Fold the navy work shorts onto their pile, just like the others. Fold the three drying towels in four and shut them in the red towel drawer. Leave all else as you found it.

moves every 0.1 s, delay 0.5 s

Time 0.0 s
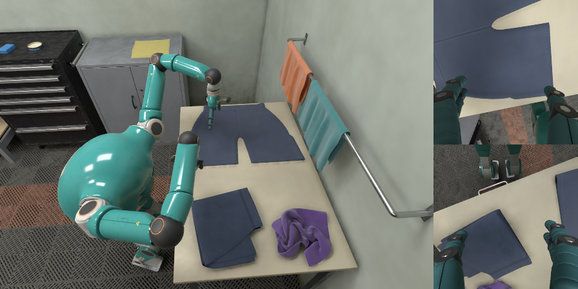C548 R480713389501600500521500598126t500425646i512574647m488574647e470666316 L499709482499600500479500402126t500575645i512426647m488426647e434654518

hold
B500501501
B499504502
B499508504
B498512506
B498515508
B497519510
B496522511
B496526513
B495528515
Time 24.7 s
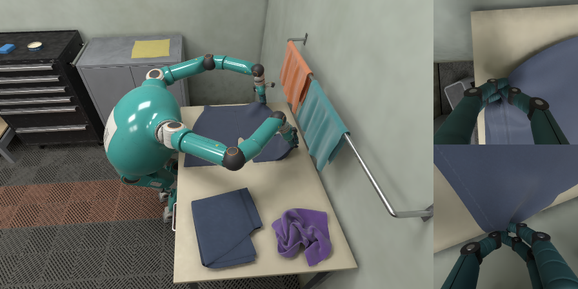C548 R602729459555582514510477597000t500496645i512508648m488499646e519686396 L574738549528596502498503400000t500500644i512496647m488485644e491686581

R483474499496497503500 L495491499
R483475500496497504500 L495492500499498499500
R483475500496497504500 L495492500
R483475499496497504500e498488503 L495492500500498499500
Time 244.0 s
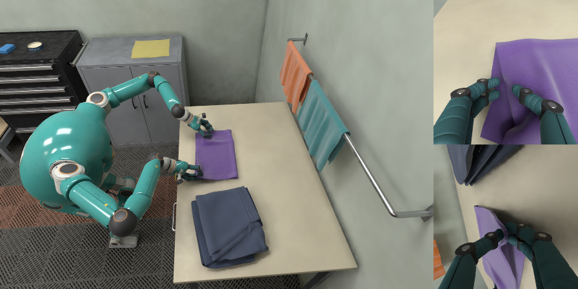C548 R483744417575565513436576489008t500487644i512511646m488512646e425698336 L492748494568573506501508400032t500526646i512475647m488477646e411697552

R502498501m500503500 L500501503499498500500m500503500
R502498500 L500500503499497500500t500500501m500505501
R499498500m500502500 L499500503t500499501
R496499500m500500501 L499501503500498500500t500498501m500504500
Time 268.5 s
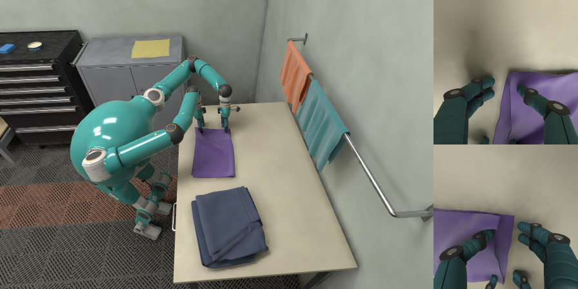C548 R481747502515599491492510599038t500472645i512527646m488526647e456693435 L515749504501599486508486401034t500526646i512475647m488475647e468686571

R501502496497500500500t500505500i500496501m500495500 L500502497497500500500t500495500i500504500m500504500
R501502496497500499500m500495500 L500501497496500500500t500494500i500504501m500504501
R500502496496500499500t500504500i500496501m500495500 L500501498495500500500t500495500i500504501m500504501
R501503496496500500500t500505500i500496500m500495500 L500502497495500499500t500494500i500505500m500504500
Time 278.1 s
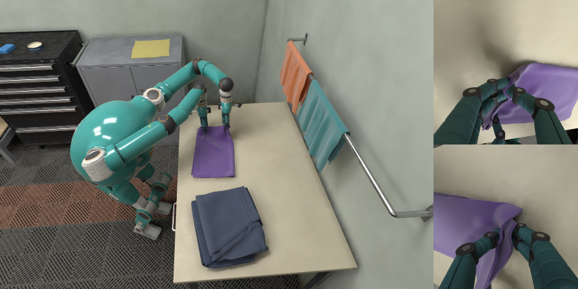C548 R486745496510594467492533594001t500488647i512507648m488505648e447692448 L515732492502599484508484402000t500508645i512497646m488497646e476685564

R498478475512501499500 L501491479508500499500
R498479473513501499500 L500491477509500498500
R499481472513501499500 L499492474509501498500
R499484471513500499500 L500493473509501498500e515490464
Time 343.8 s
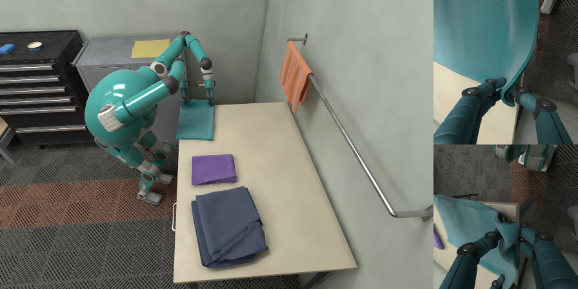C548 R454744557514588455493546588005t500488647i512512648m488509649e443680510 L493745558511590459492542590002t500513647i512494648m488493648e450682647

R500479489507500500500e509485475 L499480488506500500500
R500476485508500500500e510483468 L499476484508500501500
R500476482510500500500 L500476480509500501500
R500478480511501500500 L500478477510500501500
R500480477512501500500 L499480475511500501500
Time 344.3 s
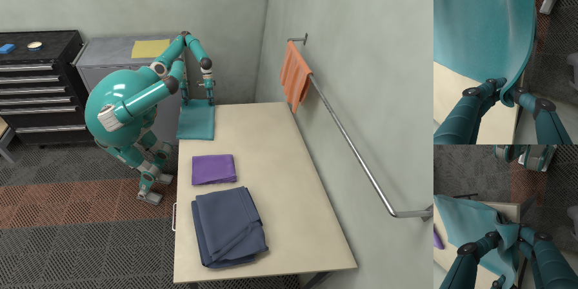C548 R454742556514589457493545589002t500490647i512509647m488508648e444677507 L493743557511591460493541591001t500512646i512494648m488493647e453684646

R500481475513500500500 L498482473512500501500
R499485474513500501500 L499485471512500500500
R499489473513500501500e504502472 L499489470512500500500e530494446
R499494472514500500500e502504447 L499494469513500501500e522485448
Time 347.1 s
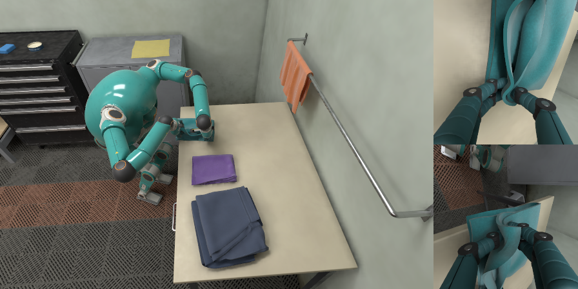C548 R453743494516579559493441581000t500493645i512511648m488510648e410704393 L491745488506584553493447585000t500512647i512496647m488495646e472681528

R500499498487500499500t500489500i500507498m500508498 L501499497489500499500t500506498i500487499m500488500
R500499497487500499500t500487501i500508499m500509499 L500499496489499499500t500508499i500485500m500487500
R500499497488500499500t500488501i500508500m500509500 L500498497489499500500t500509500i500486500m500488500
R500498499488500499500t500495500i500504500m500504500 L500498498490500500500t500504500i500494500m500495500
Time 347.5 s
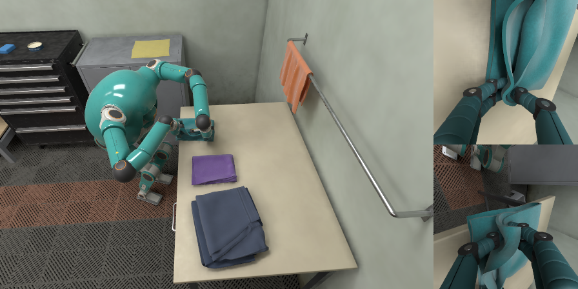C548 R453743493517582555493445583001t500493645i512511648m488510648e413702394 L491745487507586550493450587000t500512647i512496647m488495646e473679531

R500497500488500499500t500499500i500501500m500501500 L500498500490500499500t500501500i500499500
R500497500488500499500 L500497500490500499500e507491520
R500497500488500499500t500504499i500497499m500497499 L500497500490500499500
R500498496t500507498i500495499m500495499 L500499497494500500500
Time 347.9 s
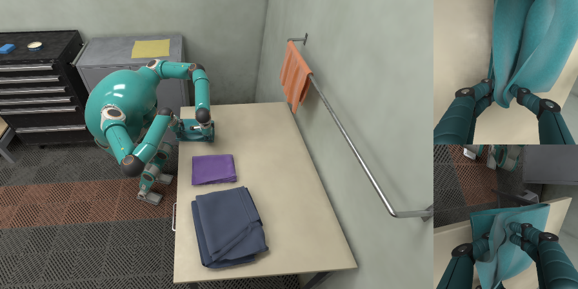C548 R453743492518591537493463593021t500480645i512518646m488518646e421699399 L492744485508594534492466594020t500520645i512482646m488482646e477676538

R501500491497500500500t500507498i500495499m500495499 L501500494
R501501486 L500500490
R501500486t500501500 L500500490
R501500486t500499501 L501500491
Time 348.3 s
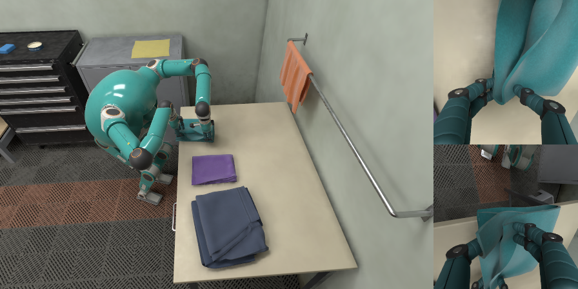C548 R453742491520596521492480598022t500480645i512519646m488519646e430694406 L492744485509598520492481598023t500521645i512480646m488480646e480673546

R501500486t500498501i500500501m500501501 L501500491t500498500i500501500m500501500
R501499487 L501499491t500495498i500504499m500503499
R501496488 L500497492t500499500i500501500m500500501
R501492491t500499501 L500492494t500501501i500499501m500500501
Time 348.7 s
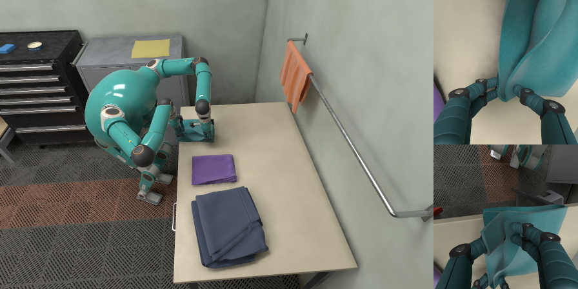C548 R453742487520596518492483598012t500486643i512515645m488515645e426694403 L492744482509598518492482598023t500521645i512481646m488480646e480674544

R500488494 L500488495
R500482497 L500482498
R500478499 L500478500t500501500e495488500
R501476500e498485501 L501476500e494486501
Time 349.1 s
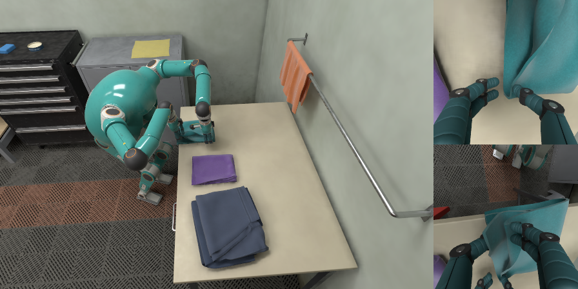C548 R454742481519596518492483598014t500484644i512515646m488515646e420693399 L492743478509598519492482598018t500518644i512482646m488482646e478675540

R500479500t500497500i500504500m500504500 L500478500
R500487500 L500487500
Rt500497500m500503500 L500496500
hold
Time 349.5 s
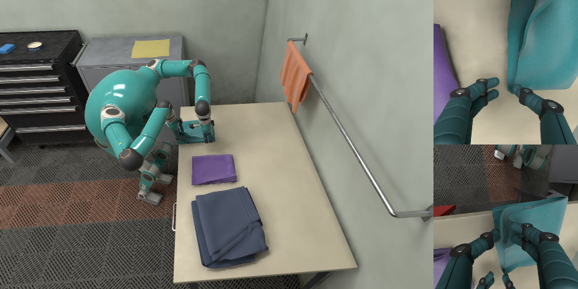C548 R454735479520596518492483598015t500483645i512515646m488516646e419690399 L492737477509598518492482598021t500520646i512481647m488481647e476672540

hold
hold
hold
hold
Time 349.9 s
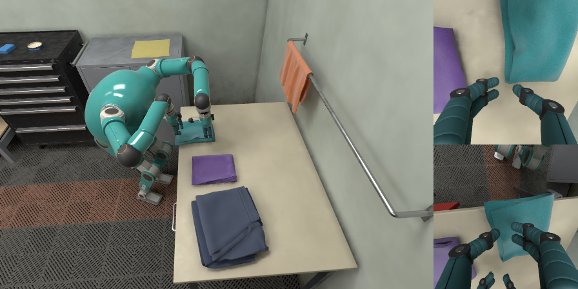C548 R454728479520596518492483598021t500481645i512518646m488519646e418686399 L492730477509598518491482598022t500520645i512481647m488481647e475669540

B497498501
B491493503
B485488505
B479483507
B474478508
B469474510
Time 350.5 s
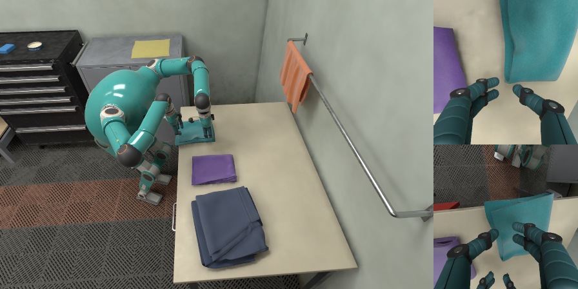C548 R454728479519596518492483598022t500480645i512519646m488519646e418686399 L492730477509598518491482598022t500520645i512481647m488481647e475669539

B464471512
B460468513
B458465514
B456463515
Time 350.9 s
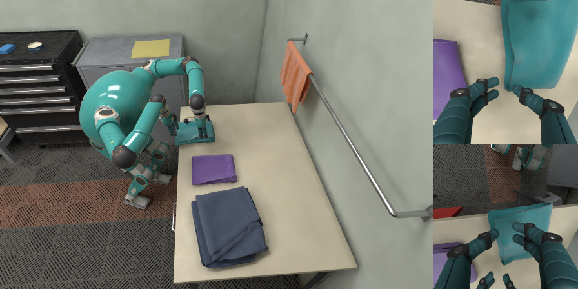C548 R445728477519596519490483598022t500480645i512519646m488519646e410686396 L483730475508598519490482598022t500520645i512481647m488481647e465669537

B454463515
B453462515
B453462515
B455462515
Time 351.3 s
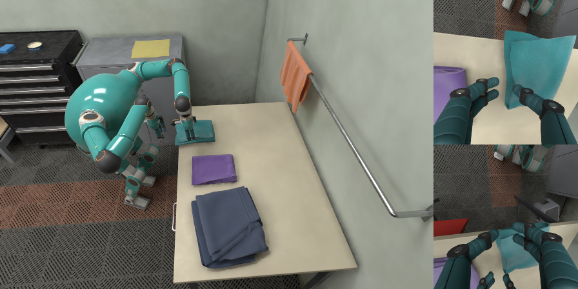C548 R427728471518596519486483598022t500480645i512519646m488519646e396686389 L465730471508598519486482597022t500520645i512481647m488481647e444669533

B457464515
B459466514
B462470512
B466473511
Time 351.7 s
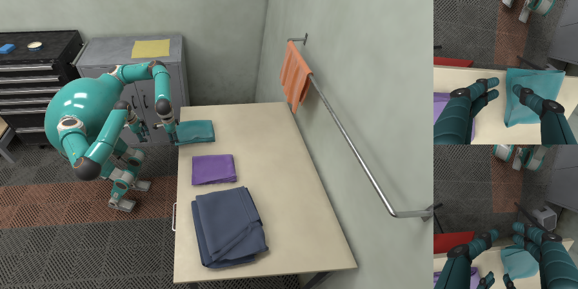C548 R406728464518596520482483597022t500480645i512519646m488519646e378686381 L444730466507598519481482597022t500520645i512481647m488481647e420669526

B471477509
B477481508
B483485506
B488490504
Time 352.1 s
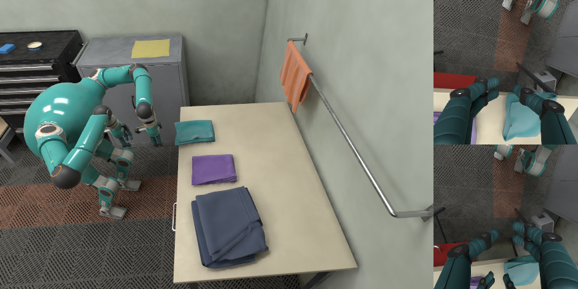C548 R387728457517596521478483596022t500480645i512519646m488519646e363686372 L425730460506598520477482596022t500520645i512481647m488481647e399669519

B494495502
hold
hold
hold
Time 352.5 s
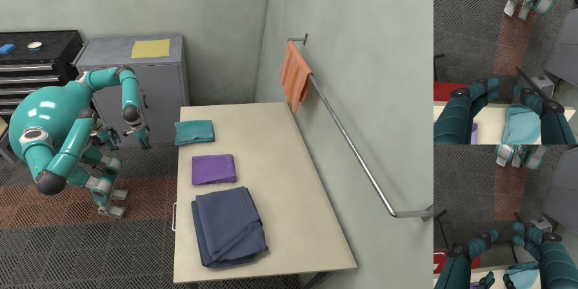C548 R376728452516596521476483595022t500480645i512519646m488519646e355686367 L414730456506598520475482595022t500520645i512481647m488481647e387669515

hold
R509501497500501496500t500498500i500502500m500502500 L502501505501504499500t500501500i500499500m500498500
R521504494501502492500t500492500i500508500m500508500 L506502512501508498500t500510500i500490500m500490500
R531507490501504488500 L510503518501512497500t500518500i500482500m500482500
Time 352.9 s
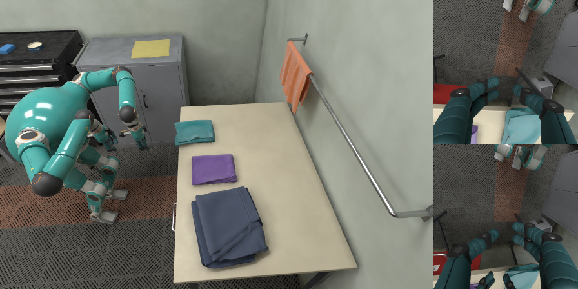C548 R375728451516596521475483595022t500480645i512519646m488519646e353686366 L413730455505598520475482595022t500520645i512481647m488481647e385669514

R537508486501505485500 L512503522502515497500t500524500i500476500m500476500
R538509484501505484500 L512504523503516497500t500520500i500479500m500480500
R536510482500505484500 L512504523503516496500i500487499
R534510480498503483500 L512503523502516496500e502493524
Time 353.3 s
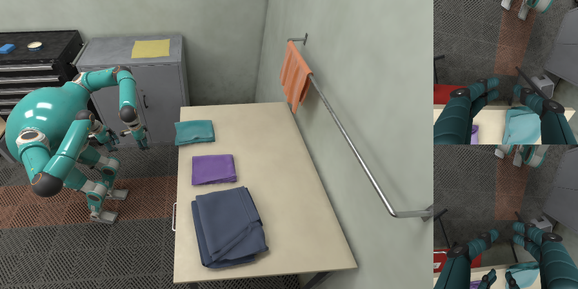C548 R379729450522595522476484596027t500477645i512521646m488521646e352687365 L414730458508598520480482596027t500523646i512479647m488478647e386669517

R532511479496502483500 L512503523502516496500e501493524
R530512476494501484500 L512503523503516495500e502497524
R529513472493501485500 L512504523503516495500e502499524
R527513470493501484500 L512503522503515496500
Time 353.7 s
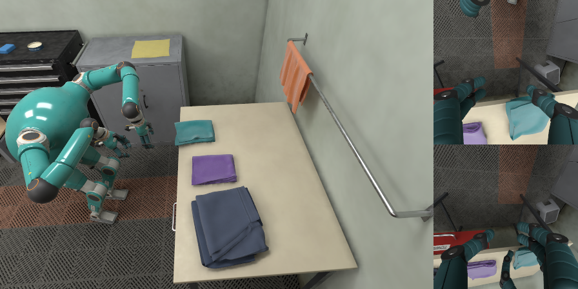C548 R396733443543588520480488597038t500472645i512527646m488527646e348691361 L419732467517596521502479598076t500547646i512454647m488455647e388668527

R524513470492501485500 L511503521503515496500
R520513472490499486500 L509503520504515495500
R518514473489498487500 L508503519504515495500
R516514474488497489500 L508503518504514495500
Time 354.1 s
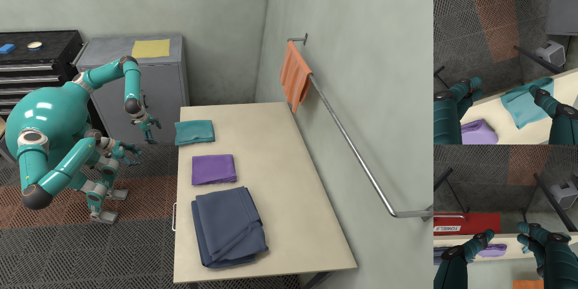C548 R411738431565575511480502598038t500472645i512527646m488527646e343695357 L425734478529594518526474593079t500549646i512452646m488453647e389666537

R515513474487497490500 L508503518503513495500
R514513475487496489500e491504496 L507503517503513494500
R512514476487496490500 L506503516504514494500
R510513477487496491500 L505503516504513495500
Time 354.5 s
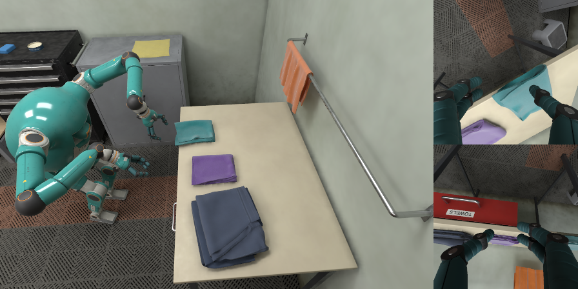C548 R419743420577563504481518596038t500472645i512527646m488527646e337699353 L429735486538591516542468585079t500549646i512452646m488453647e389666547

R509513478487495492500 L505503516504513495500
R508512479486494493500 L505503515504512495500
R508512480485494494500 L504503514505511494500e494498516
R507512480485494495500 L504503514505511494500
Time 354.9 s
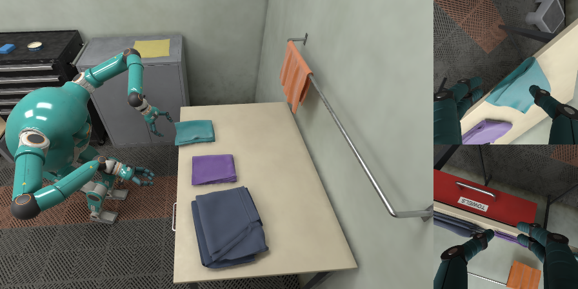C548 R425748409586551497480540590038t500472645i512527646m488527646e333701351 L432736493548587512555460573079t500549646i512452646m488453647e388666557

R506511481485494496500 L504502513504511494500
R505512482485493496500 L503502513504511494500
R505513484485493495500 L503503513505511494500
R504513485486493496500 L503503512505511495500
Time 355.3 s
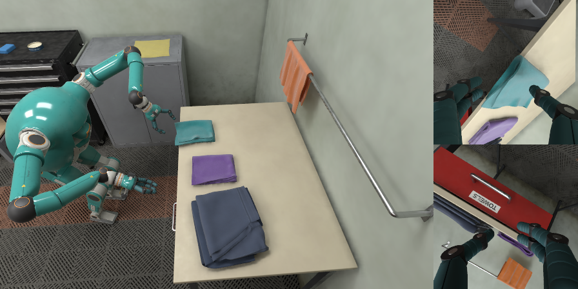C548 R429754399592540495477562575038t500472645i512527646m488527646e330704350 L435737500557582507565449557079t500549646i512452646m488453647e386667565

R503513486486493498500 L502502512504510495500
R502513487485492499500 L502502511504509495500
R502515488485492500500 L502502511505509495500
R503515488486492500500 L501502510505509495500
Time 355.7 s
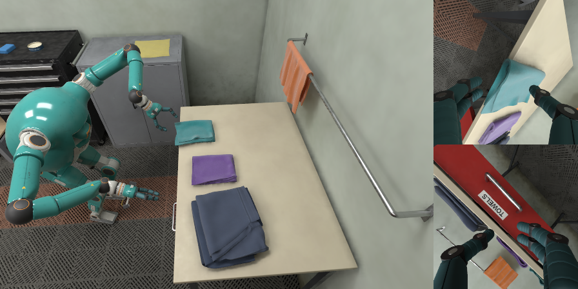C548 R431758392594534496475577559038t500472645i512527646m488527646e327706349 L436738505564577503568442544079t500549646i512452646m488453647e383667572

R502516489486491500500 L500502510505509495500
R501517490485491501500 L500502509505509495500
R502516492486492501500 L500502509505509495500
R502515493487493500500e503502501 L501501508504508495500
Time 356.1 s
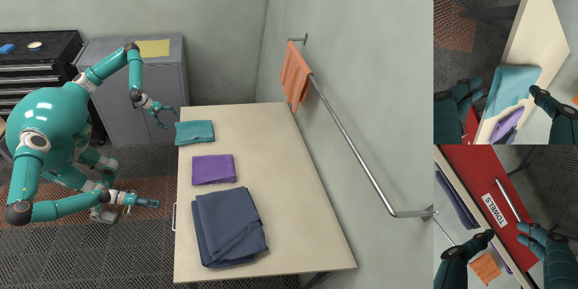C548 R433765386595532500470589535038t500472645i512527646m488527646e326707349 L437739510570571497569433528079t500549646i512452646m488453647e381669578

R501514494488493500500 L500501507504508495500
R500511496491494500500 L499501505503506497500
R499509497494496501500 L499501503502504498500
R500504498
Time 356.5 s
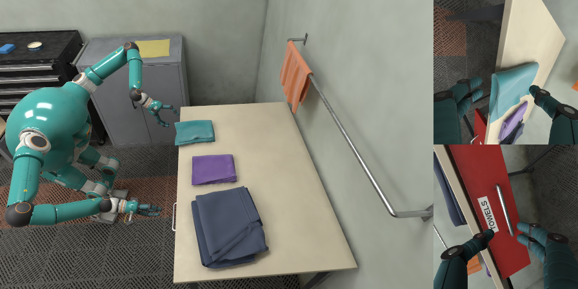C548 R434772382594533505467594512038t500472645i512527646m488527646e326709349 L437740514574566493567427514079t500549646i512452646m488453647e378671584

R500501500499500500500 L500501501
hold
hold
hold
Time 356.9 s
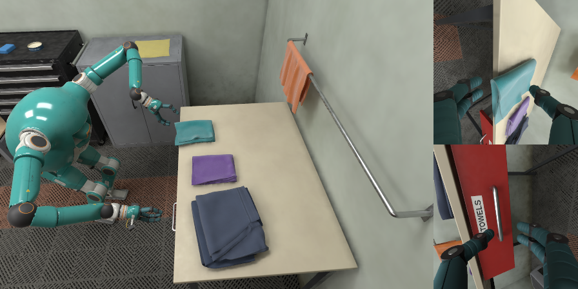C548 R434776380594534508466594498038t500472645i512527646m488527646e327710349 L437740515576564489564424506079t500549646i512452646m488453647e376672588

hold
R501499500
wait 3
R508501499500500499500
R516502498
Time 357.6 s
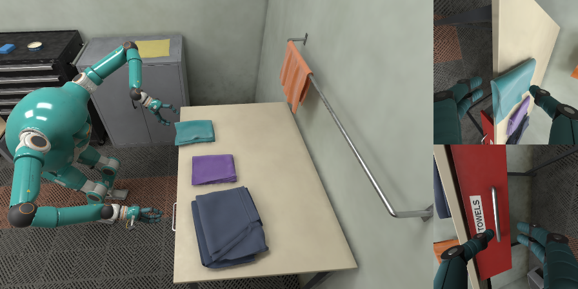C548 R434777380594534508466594498038t500472645i512527646m488527646e327710349 L437740516577563489564424506079t500549646i512452646m488453647e376672588

R524503497500500498500
R528502497500500497500
R528502499
R526501500500500498500
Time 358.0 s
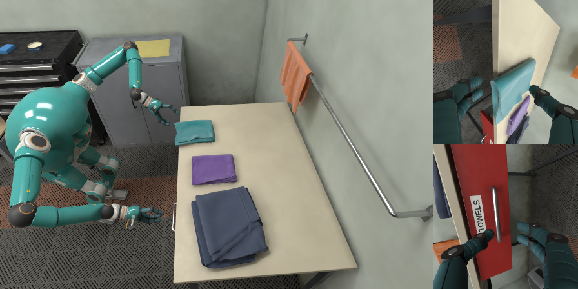C548 R436777380594533508467594498038t500472645i512527646m488527646e327711349 L437740516577563489564423506079t500549646i512452646m488453647e376672588

R520500501
R514500502500500499500
R508499501
hold
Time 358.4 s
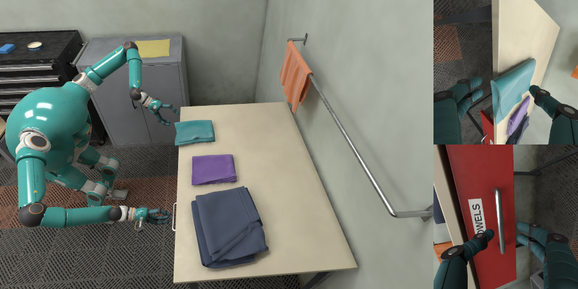C548 R446777379595531508469595498038t500472645i512527646m488527646e333717353 L437740516577563489564424506079t500549646i512452646m488453647e376672588

R500500500
hold
hold
hold
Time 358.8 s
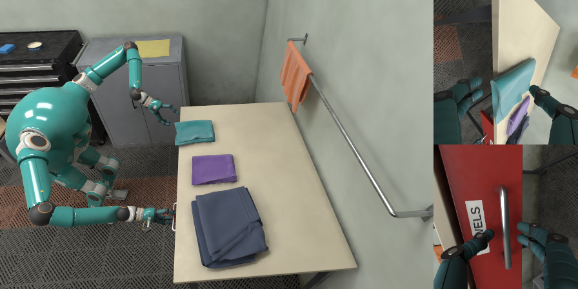C548 R453777380595529508471596498038t500472645i512527646m488527646e337720355 L437740516577563489564424506079t500549646i512452646m488453647e376672588

Rt500505500i500495500m500495500
hold
Rt500505500
Rt500505500i500495500m500495500
Rt500505500
Rt500505500i500495500m500496500
Rt500505500i500495500m500495500
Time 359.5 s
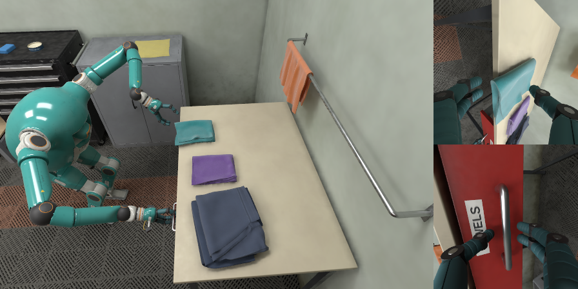C548 R453777380595529508471596498034t500474645i512525646m488525646e337720355 L437740516577563489564424506079t500549646i512452646m488453647e376672588

Rt500505500i500495500
Rt500505500i500495500m500495500
Rt500505500i500495500m500495500
Rt500505500i500495500m500495500
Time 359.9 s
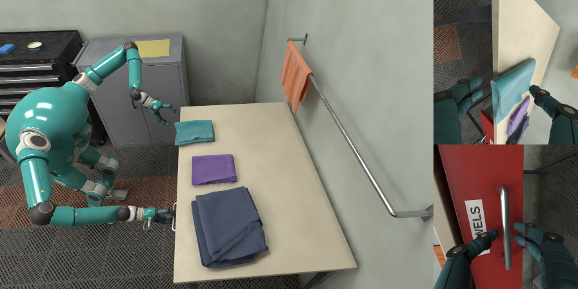C548 R453777380595529508471596498022t500480645i512519646m488520646e337720355 L437740516577563489564424506079t500549646i512452646m488453647e376672588

Rt500505500i500495500m500495500
Rt500505500i500495500m500495500
Rt500505500i500495500m500495500
Rt500501500i500495500m500495500
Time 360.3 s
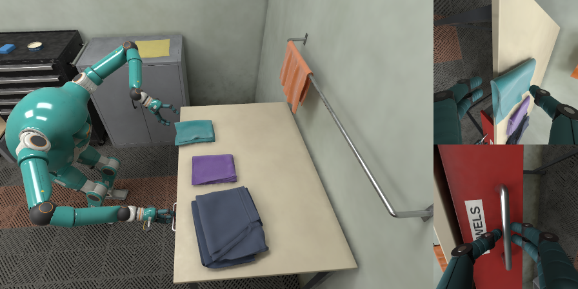C548 R453777380595529508471596497011t500486645i512514646m488514646e337720355 L437740516577563489564424506079t500549646i512452646m488453647e376672588

Rt500504498i500497499m500497499
Rt500513493i500491495m500492495
Rt500520488i500486492m500486492
Rt500521488i500485492m500485492
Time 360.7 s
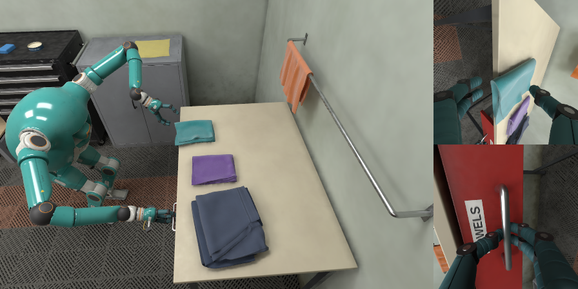C548 R453777380595529508471596497000t500492646i512508647m488508647e337720355 L437740516577563489564424506079t500549646i512452646m488453647e376672588

Ri500486493m500486493
hold
R497501500
R494501499
